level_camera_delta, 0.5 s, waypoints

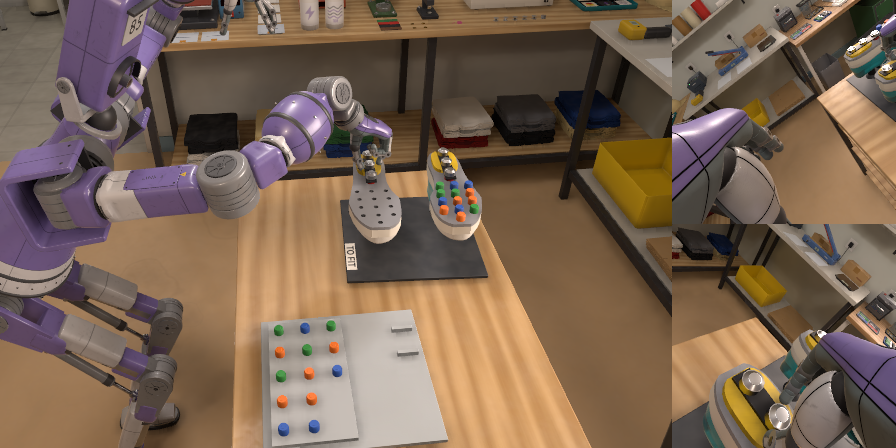R 67 744 1210, 0 100 0, 90 0 45, 17, tips 15 25 124, 15 69 126, 6 43 75, -10 40 66. L -223 553 1521, 0 100 0, -100 0 -10, 96, tips 15 12 123, 21 -106 124, 4 -106 125, -13 -107 122. Base. Camera 911, -1 60 80, 100 1 0

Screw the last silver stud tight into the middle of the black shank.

R500500500500506500493t499504500i500494500m500500500r500500500 L500500500 B500500500
